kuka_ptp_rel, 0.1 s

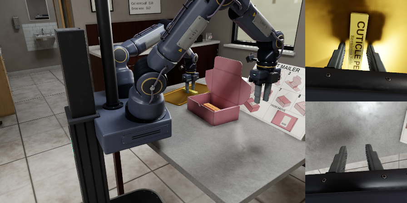R joints 17 29 9 94 -29 58 -84, 482 -320 202, 0 0 -100, 100 0 0, 35. L joints 3 68 -32 61 13 50 79, 596 348 17, 0 0 -100, 98 19 0, 41. Torso joints 578. Base. Camera -245 -912 545, 38 85 -37, 91 -42 -4

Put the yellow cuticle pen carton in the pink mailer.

L: GRIP(23.2)
